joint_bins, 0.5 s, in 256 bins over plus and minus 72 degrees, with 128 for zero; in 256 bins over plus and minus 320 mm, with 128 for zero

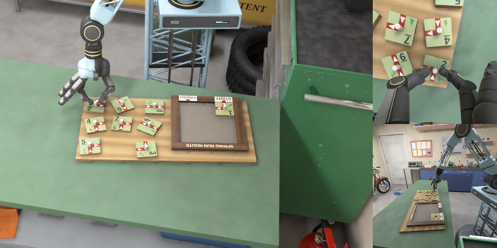R joints 18 33 -30 117 54 32 -1, 562 -387 51, 27 -2 -96, 5 -100 3, 19, tips 0 -23 176, 30 122 159, 0 19 178, -30 125 157. Torso joints 549. Base. Camera 1871 -282 1320, -67 13 -73, 11 99 7

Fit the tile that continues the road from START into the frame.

128 128 129 128 129 128 127 16 128 129 128 128 128 128 128 127 128 128 128 128 128 128 128 128
